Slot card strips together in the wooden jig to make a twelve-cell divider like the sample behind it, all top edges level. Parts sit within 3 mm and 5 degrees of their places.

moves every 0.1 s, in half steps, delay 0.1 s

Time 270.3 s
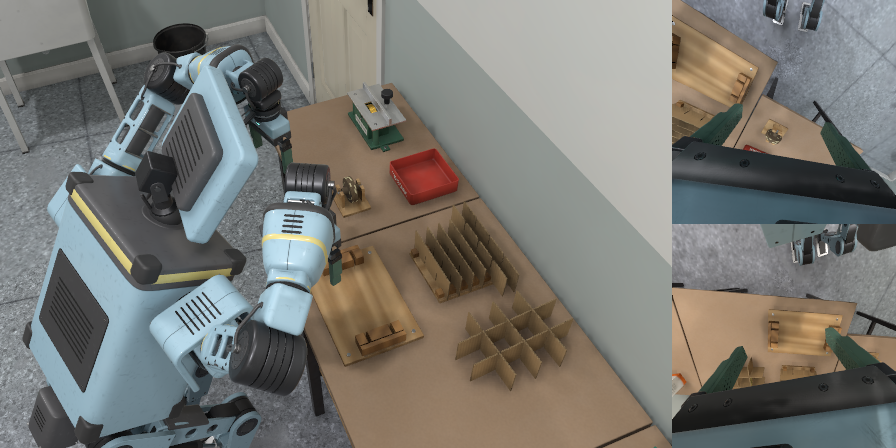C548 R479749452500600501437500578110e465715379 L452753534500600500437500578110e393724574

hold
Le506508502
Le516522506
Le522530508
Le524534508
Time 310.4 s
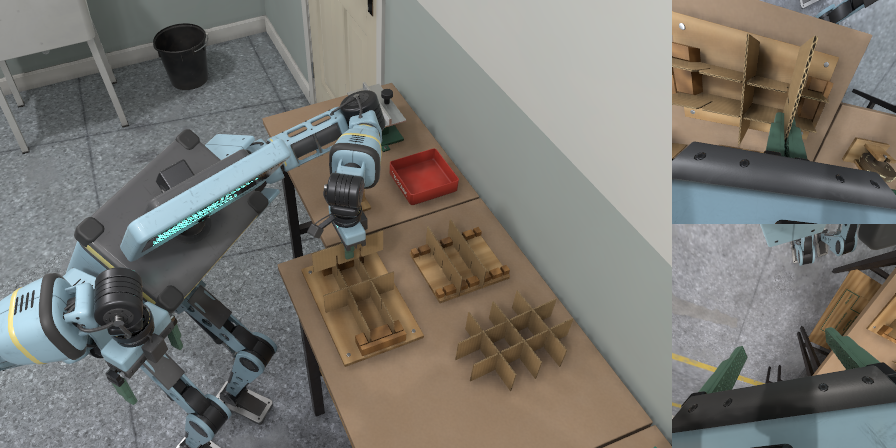C548 R410749394501600500551500586110e337714381 L494802500500600500464500593002e506757575

L500530502
L500534500
L500534500
L500536500
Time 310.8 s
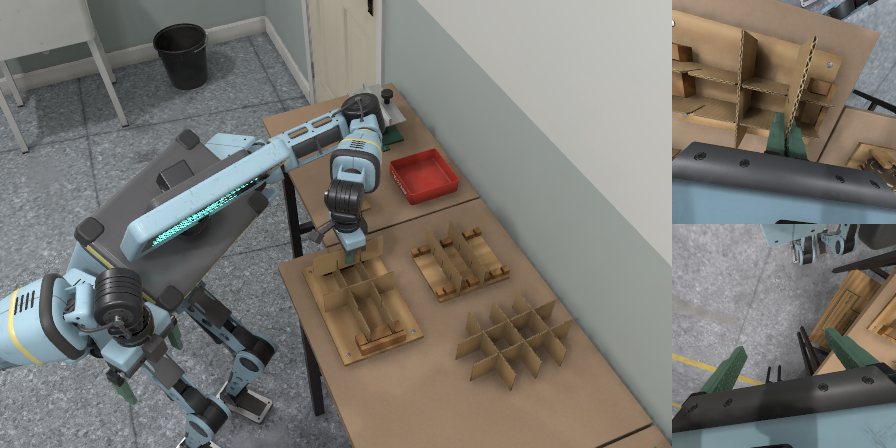C548 R410749394501600500551500586110e337714381 L494809500500600500464499593002e506760575

L500538500
L500538500
L500538502
L500538500
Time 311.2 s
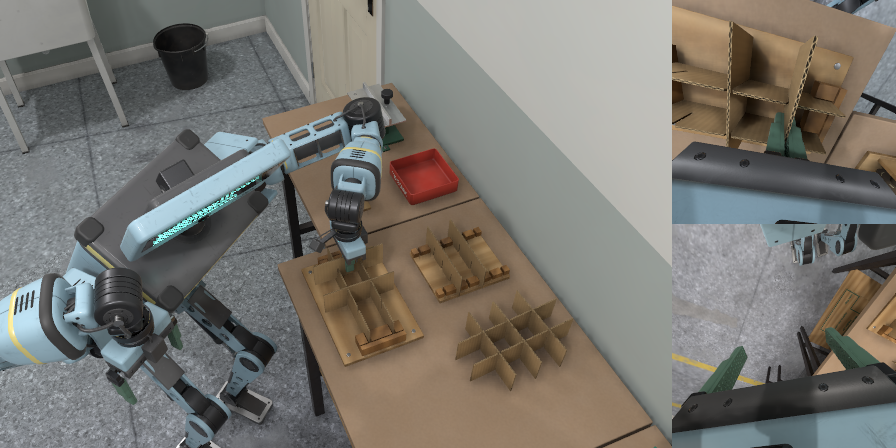C548 R410749394501600500551500586110e337714381 L494816500500600501464499593002e507764575

L500536500
L500528500e502502502
Re500502500 L500516500e498500502
hold
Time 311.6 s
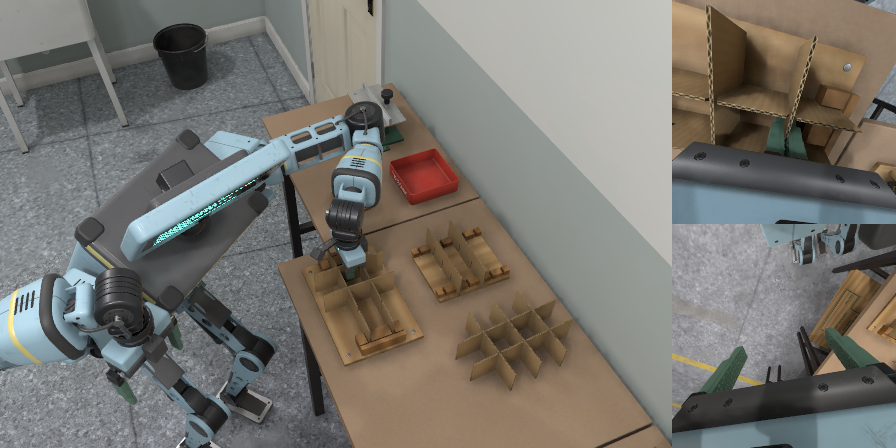C548 R410749394501600500551500586110e337714381 L494822500500600500464500593003e507765576

hold
hold
hold
L500506500500500500516
L502502500
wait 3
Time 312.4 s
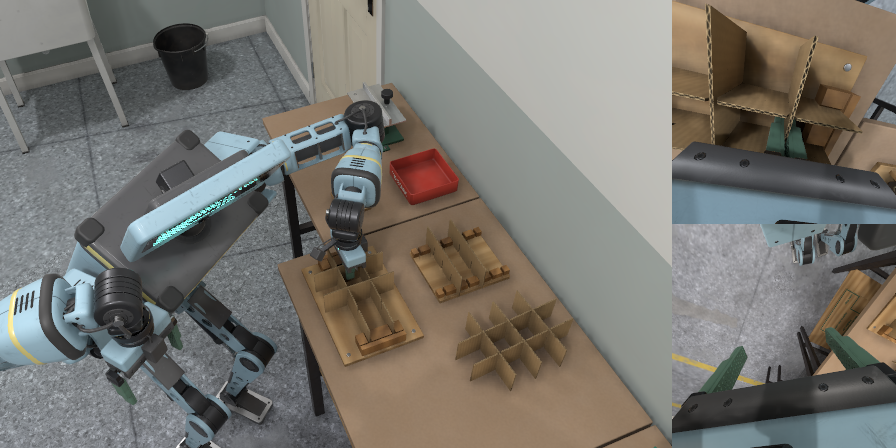C548 R410749394501600500551500586110e337714381 L494822500500600500464500593002e507765576

hold
L500500500
hold
hold
hold
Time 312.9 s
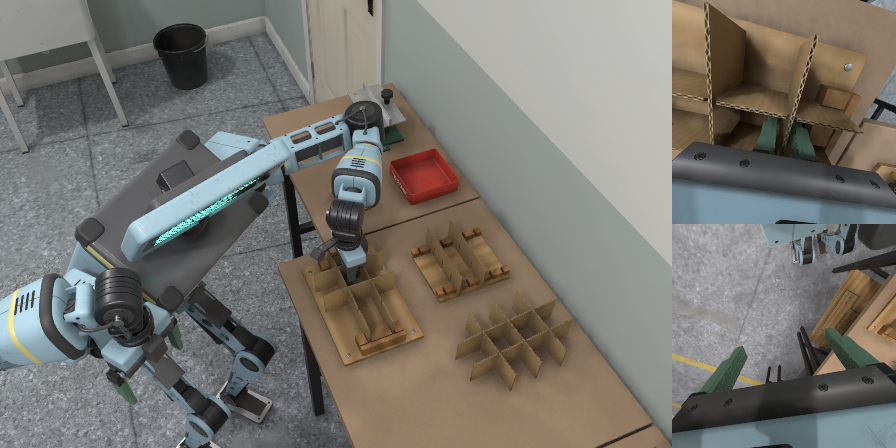C548 R410749394501600500551500586110e337714381 L494822500500600500464500593018e507765576

L500488500
L500472500
L500448500
L506430500500496500500
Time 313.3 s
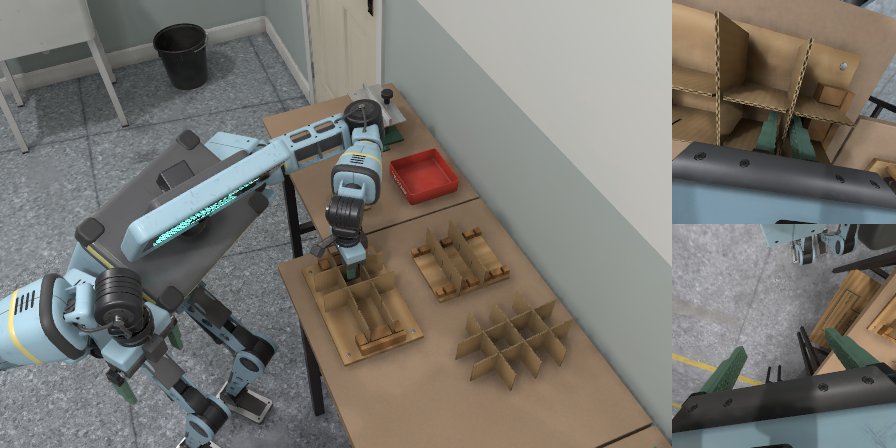C548 R410749394501600500551500586110e337714381 L494818500500600500464500593018e507764576

L528424504500484500500
L552430508500468500500e490470512
L572450511500456500500
L582474513500450500500
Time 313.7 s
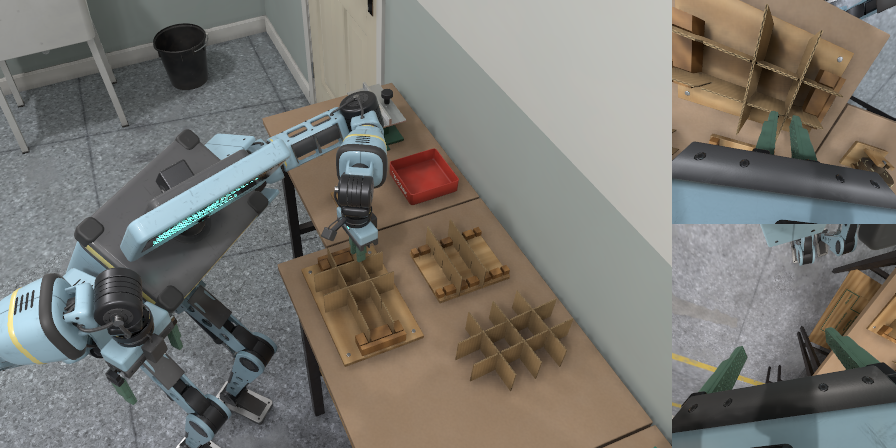C548 R410749394501600500551500586110e337714381 L504802502500600500445500583018e505757578

L586492515500448500500
L588498515502446500500
L588500513500446500500
L588500513500448498500
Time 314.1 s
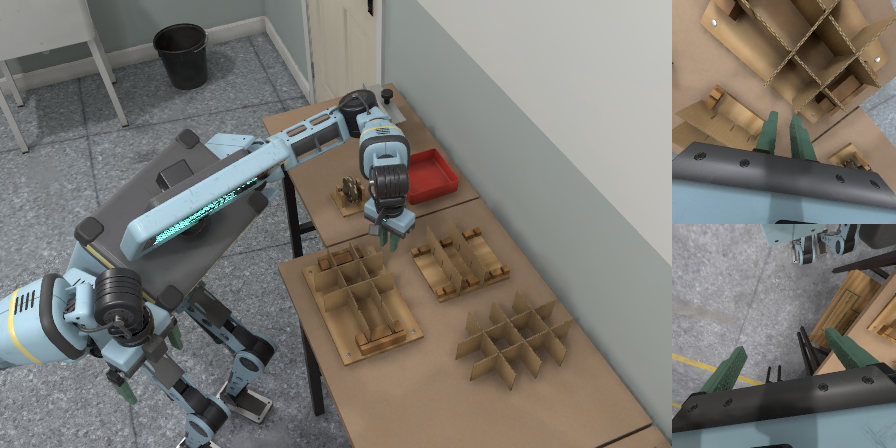C548 R410749394501600500551500586110e337714381 L520800505499600500419499559018e505758578

L586502513500448498500
L586502513500446500500e506492484
L588502513500446500500
L588500513502448498500
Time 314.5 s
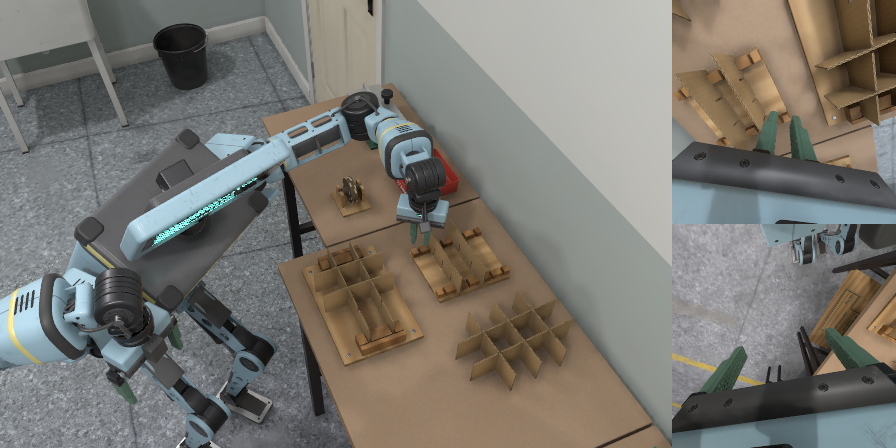C548 R410749394501600500551500586110e337714381 L542801508499600500402499518018e506758575

L586500513502448498500
L584500513500448498500
L578502511500452498500
L568502509500458498500
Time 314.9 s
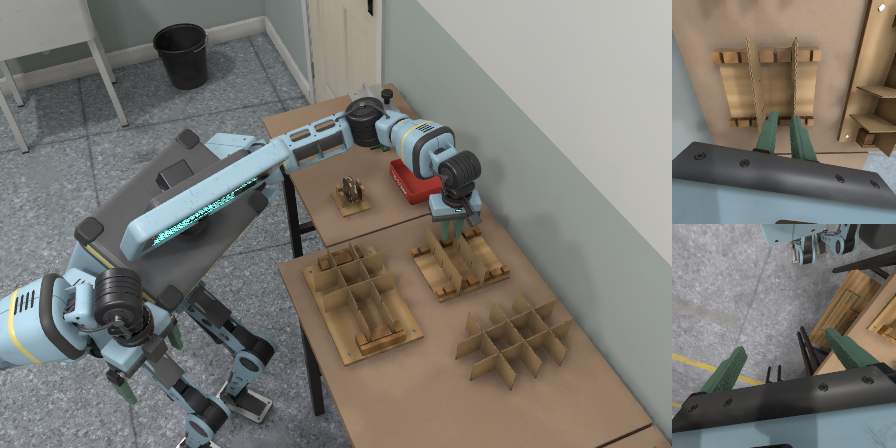C548 R410749394501600500551500586110e337714381 L560801512499600500402499479018e509758567

L550500506500470498500
L530500504500482498500
L514500502
hold
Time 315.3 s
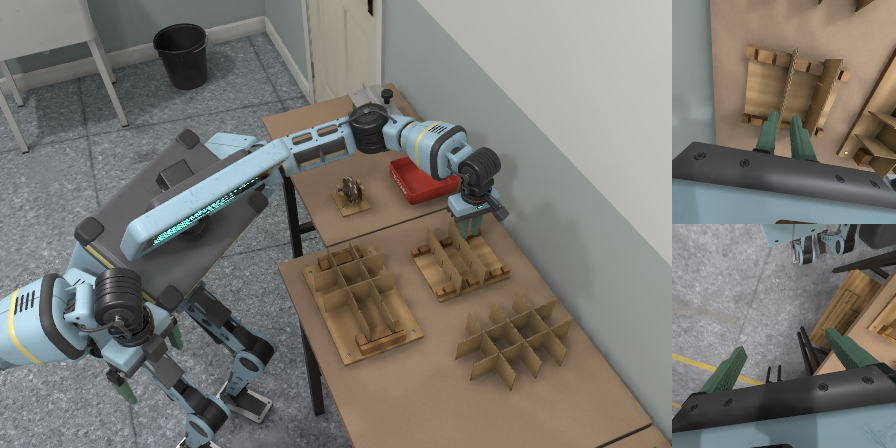C548 R410749394501600500551500586110e337714381 L567801513500600500407500464018e510758562

L500500500500500500500
hold
hold
L500508500
L500520500
